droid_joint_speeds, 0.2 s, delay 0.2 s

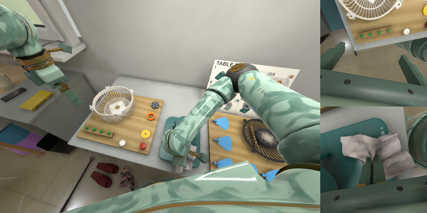R joints 87 21 -125 132 96 -100 86, 234 -152 832, -4 -29 -96, -89 44 -10, 2. L joints 110 49 -95 101 138 -114 38, 484 250 1078, -1 0 -100, -78 -62 0, 110. Torso joints 338. Base. Camera 139 -16 1366, 59 -13 -79, -22 -98 0

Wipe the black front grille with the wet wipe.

[0.35, 0.88, 0.14, 0.31, 0.42, 0.02, -0.82, 1.00, 0.00, 0.00, 0.00, 0.00, 0.00, 0.00, -0.01, 0.00, 0.000, 0.000, 0.000, 0.00]
